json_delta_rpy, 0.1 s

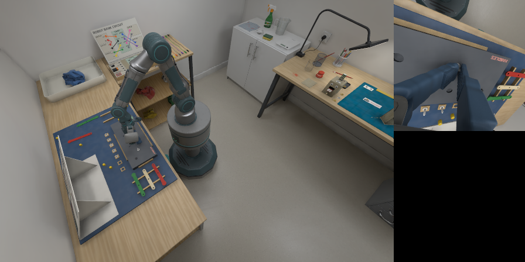R 413 52 885, 0 30 -95, 0 95 30, 4. Base. Camera 399 710 1778, -31 -47 -83, -82 58 -2

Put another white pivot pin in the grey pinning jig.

{"arm": {"grip": 0.21}}
